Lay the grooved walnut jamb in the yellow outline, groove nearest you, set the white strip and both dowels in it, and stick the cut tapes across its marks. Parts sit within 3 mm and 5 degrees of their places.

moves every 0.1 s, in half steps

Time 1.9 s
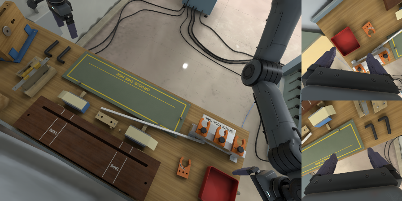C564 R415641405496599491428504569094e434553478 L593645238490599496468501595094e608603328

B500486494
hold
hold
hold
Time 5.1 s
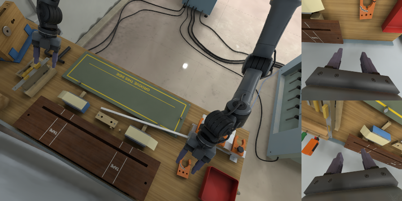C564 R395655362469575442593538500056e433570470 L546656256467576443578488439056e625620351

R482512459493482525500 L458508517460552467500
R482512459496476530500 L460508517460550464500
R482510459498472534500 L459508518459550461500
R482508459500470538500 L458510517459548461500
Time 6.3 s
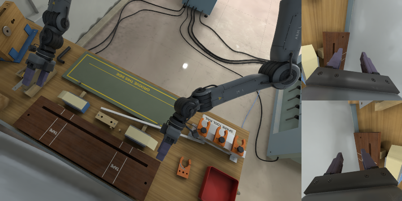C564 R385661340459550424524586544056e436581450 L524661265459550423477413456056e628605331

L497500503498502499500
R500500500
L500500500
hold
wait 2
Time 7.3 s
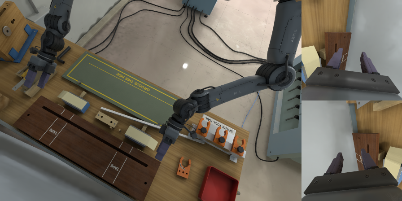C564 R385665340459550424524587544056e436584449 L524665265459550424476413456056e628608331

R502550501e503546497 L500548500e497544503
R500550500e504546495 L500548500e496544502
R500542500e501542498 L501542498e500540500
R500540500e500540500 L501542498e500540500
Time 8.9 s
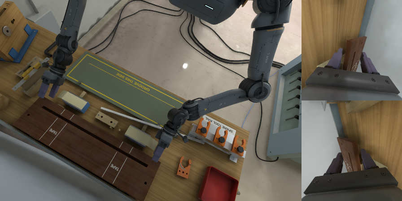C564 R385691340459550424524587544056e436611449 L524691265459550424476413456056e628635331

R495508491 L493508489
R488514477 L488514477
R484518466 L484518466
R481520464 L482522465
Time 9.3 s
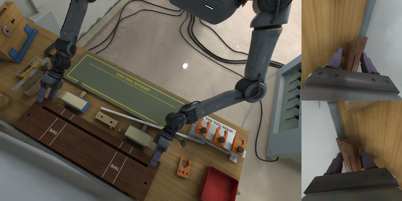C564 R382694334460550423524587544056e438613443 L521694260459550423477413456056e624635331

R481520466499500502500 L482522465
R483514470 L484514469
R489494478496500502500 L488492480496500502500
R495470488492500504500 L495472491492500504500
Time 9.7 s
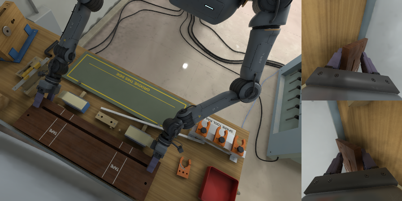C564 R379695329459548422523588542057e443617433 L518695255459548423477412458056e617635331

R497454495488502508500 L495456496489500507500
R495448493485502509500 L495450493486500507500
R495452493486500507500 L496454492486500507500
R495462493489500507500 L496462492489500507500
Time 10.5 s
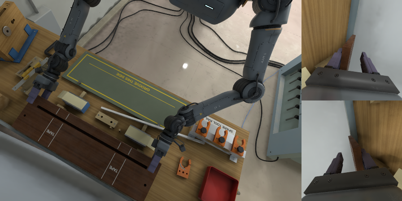C564 R379684328456536418517593531057e441616439 L518684254456536418483407468056e620634330

R498498499500500500460 L498498499500500500460
R498498499500500500460 L498498499500500500460
hold
L498498496500500500460
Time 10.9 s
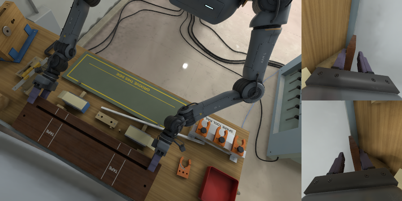C564 R378683328456535418517594531039e440615439 L518684254456536418483407468030e620634330

R500502497500500500460 L497496497500500500463
R500502497500500500468
R500498497
hold
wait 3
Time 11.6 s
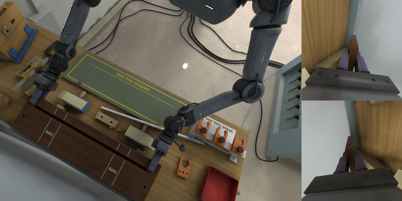C564 R378684328455535418517594531023e441616439 L517684253456536418483407468023e619634330

R500480497 L497482500500500500500
R502464501500500500500 L500466503
R510454516499498502500 L508456519499500502500
R521452535495498503500e475466562 L518454538495502503500
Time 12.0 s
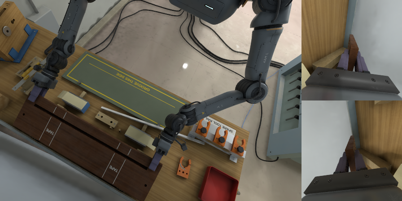C564 R379678330456537418517593533023e437612444 L519679255456537418483407467023e623633329

R533460561e477468582 L532464562
R542472578e484470593 L539472579
R547480588e489468592 L544478588496502502500
R547480588 L544478588
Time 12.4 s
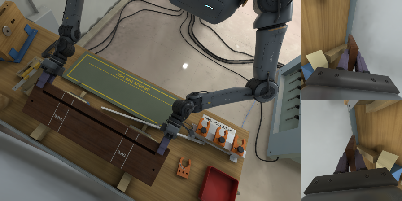C564 R389673347455536419517593532023e433604464 L528673272456536418483407468023e635632330

R545480584 L543480587e538498510
R545482584 L542482584
R545488586 L544486585
R545492586 L544492588
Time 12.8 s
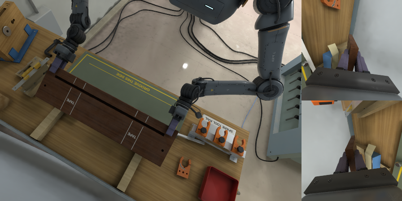C564 R399671366455536419517593532023e434596481 L538671291456536418483407468023e642633334

R545494586 L544494591e528532554
R545494586 L544494588e539544579
R545500584 L544500585e545544594
R543508580 L542506581e547536598
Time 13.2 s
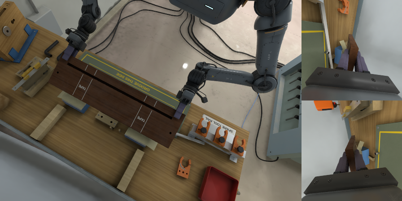C564 R410671386455536418517593532023e437589492 L549671311456536418483407468023e650641350

R538516573 L538512573e544524595
R534522566 L534520566e541514588
R532530562 L532528562e538508583
R531532559 L531528559e536502579
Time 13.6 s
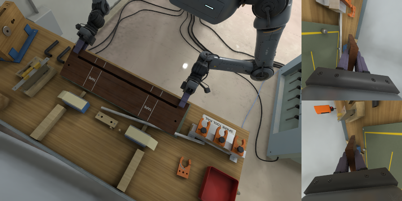C564 R418676401455536418517593532023e439588496 L557676326456536418483407469023e658646369

R526526547 L526524550e529498568
R516518534 L519516536e522494552
R506508515 L507506516e513496529
R500498503
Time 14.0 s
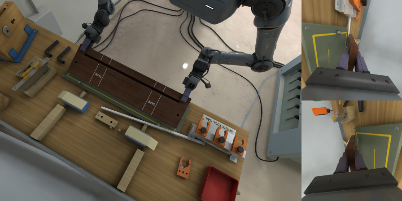C564 R422682410456536418517593532023e440590497 L562681335456536418483407468023e663645381

hold
hold
hold
hold
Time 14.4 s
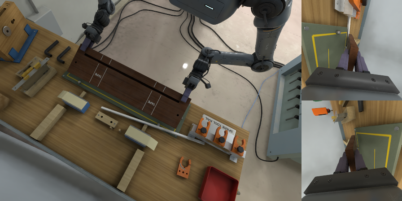C564 R422681410456536418517593532023e440590497 L562681335456536418483407468023e663645381

R497496497495498503500 L498496499
R497500497 L497502497
R495508496 L497512497e499500507
R495514496495498503500 L495516496e500502516
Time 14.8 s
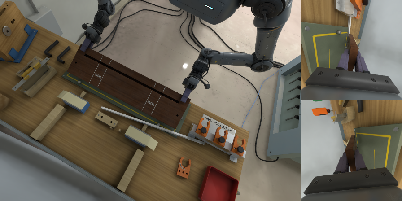C564 R422683409456536418517593531023e440592496 L561683335456536418483407469023e663645382

R495514496 L497516497e499502517
R497510497 L498514499e500500513
R497508497 L498512499
R497506497496500502540 L498508499497500500540
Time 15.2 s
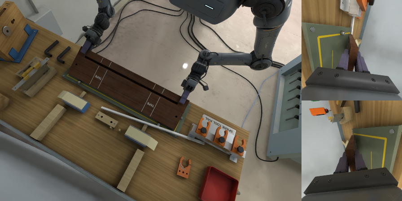C564 R422686409456535417516594531023e440595494 L561686334456535418483406469023e662646384

R497502497499500502540 L498502499499500502540
R498500499499500502540 L498500499500500500540
R502500501500500500540 L500498497500500500540
R503502503500500500527 L498498499500502500536
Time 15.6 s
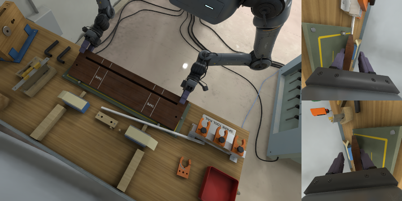C564 R421686409455534417516594530057e440596494 L561687334456535417483406469051e662646385

hold
L500500500500500500500
L500496500
hold
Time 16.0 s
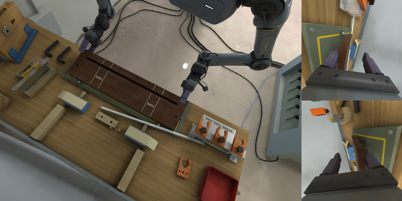C564 R422687409455534417516594530070e440596494 L561687334455534418484406470071e662646384

hold
R498500496504500498500 L498504499504500498500
R497506495509500495500 L498508496509500495500
R496512492518500491500 L495514493518500491500
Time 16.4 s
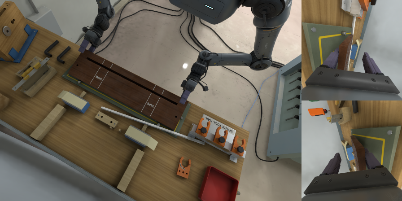C564 R421688409456538418518593533071e439595494 L561688334456538419482408466071e662646384

R496518489524500486500 L495520491524500486500
R496520486530500483500 L493522489528500484500
R496520489532500483500 L492522488531500484500
R498520493531500484500 L494522492531500484500
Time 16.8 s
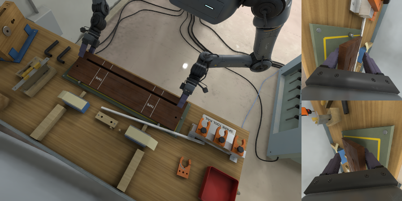C564 R421693407462559429528581552071e439588496 L560693333461559429472419448071e661647381

R498518496531500484500 L497520497530500483500
R500516500530500483500 L500518503530500483500
R502514507530500483500 L504516508531500484500
R505514509531500484500 L504516511531500484500
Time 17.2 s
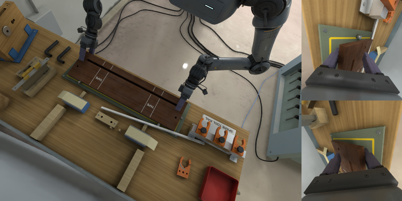C564 R422697408470577444537563568070e438585496 L560697333470578445463437432070e658648378

R505514512531500484500 L505516512532500483500
R505514512528500484500 L507514514528500484500
R506512515523500488500 L509512515523500488500
R507508516516500493500 L510510516515500491500
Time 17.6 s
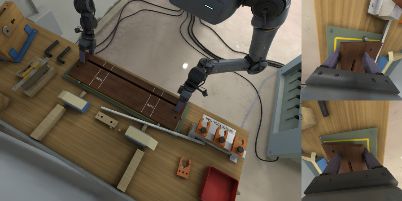C564 R422699410479590461542544579070e437585493 L561699335479590462457457421070e655650382

R507506516 L509506515
L507504514
R505502507
hold
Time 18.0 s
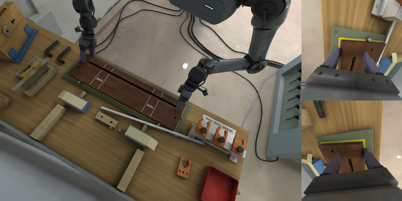C564 R423700411480591464543541580070e437585493 L562700337481591464457459420070e656649382

hold
hold
hold
R505486509 L505488509
R511470515501500498460 L509470515501500498460
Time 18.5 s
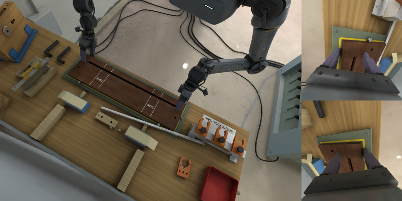C564 R424699412480591464543541580070e437584494 L562699338481591464457460420070e657649379

R520454501501498496460 L510454510503500500460
R530448483501496493460 L506450499504500501460
R542464455502496488500 L497466485507498501500
R552486427504494485464 L494486467510498500500
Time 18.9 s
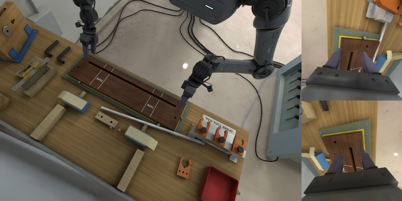C564 R430690409486593465544538582046e437581495 L564690338481593467457462418055e657647373

R556494409504492483500e474544427 L491496457512496502469
R556494409505492481500 L494498454513496500500
R556494409505494481500 L494496454513496500500
R558496410505494481500 L494496454510496500500
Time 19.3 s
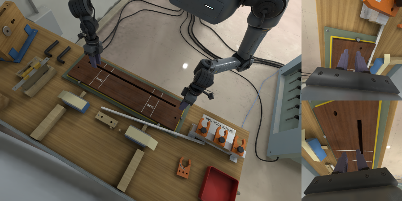C564 R443688389501595468544529585024e432591479 L562689329481595477459471413024e641656389

R559496412504492483500 L494496454510498500500
R559494412504492483500 L493496455513498500500
R557494412504492483500e499524403 L490496456513496500500
R555494411504494483500 L490494456512496502500
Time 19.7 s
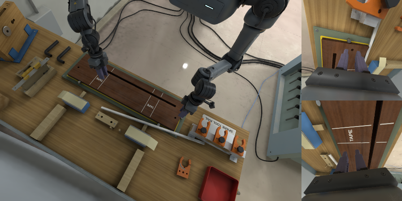C564 R456687370516594471542520589024e431598458 L560688319481597485461479410024e628659386

R557494412504494483500 L491494457512498502500
R558494413505492481500 L493496458513498500500
R556496416504492483500 L496498458511496499500
R552500418503494484500 L497502459510496500500
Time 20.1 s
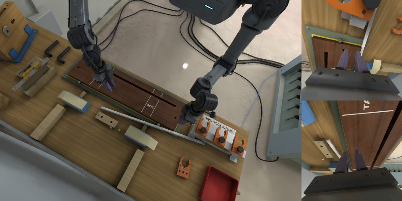C564 R468686350530592476539512591024e435602437 L559687309481598494464487408024e617659379

R547508430504494485500 L499508466510498500500
R542512436503494487500 L503514471510498500500
R539516439502496488500 L504518473507498501500
R540518442502496488500 L506520471507498501500
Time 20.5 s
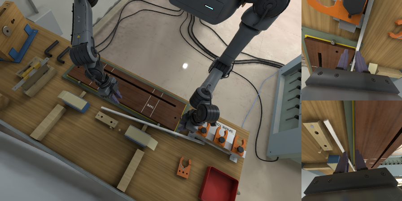C564 R478688335540589479536505593024e443606420 L559690302480598501465494407024e610658375

R538520444503496487500 L507522472507498501500
R537520442503496487500 L507520472507498501500
R529516452502496491500 L506518477507498501500
R522512464501498496500 L504512483506498499500
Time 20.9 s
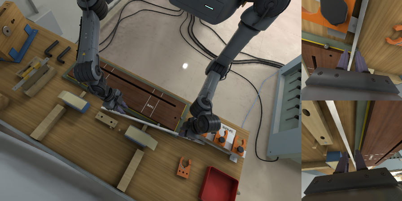C564 R486692323549585483533500594024e454607405 L560694296480598507466499406024e604657372

R510506482500498497500 L501506493
hold
R499500502
hold
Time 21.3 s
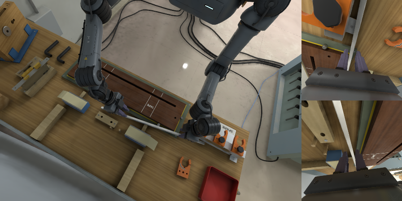C564 R487693321550585483532500595024e457607401 L560695295480598508467501406024e603656370

hold
hold
hold
R500510500 L501510498
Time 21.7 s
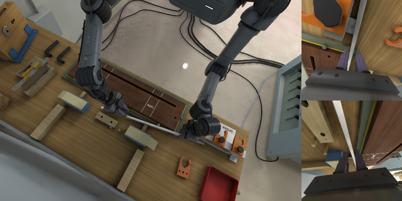C564 R487693321550585483532500595024e457607402 L560695295480598507467500406024e603656370

R498520499500502500500 L503518497
R498526499 L503522497
R497526497 L503524497
R497522497 L501522498
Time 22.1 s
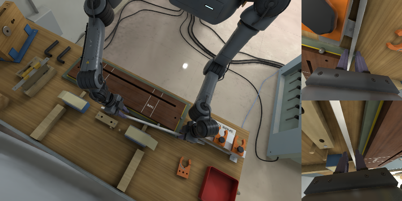C564 R487699320550585483533500594024e460609400 L561700294480598508467501406024e601656372

R498518499 L501518498
R502510501
R502504501
L500500500
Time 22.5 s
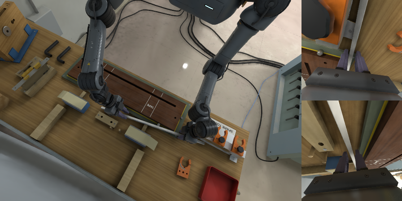C564 R487701321550585483533500594024e461610399 L561702294480598508467501406024e600656372

R500500500500500500476 L500500500499500502476
hold
L499500502500500500500
hold
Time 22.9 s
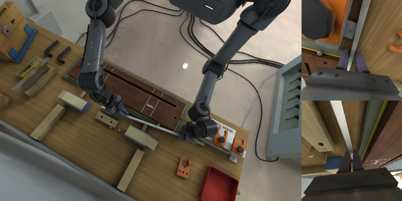C564 R487701321550585483533500594012e461610399 L561702295480598507467500406018e600656373

hold
hold
hold
hold
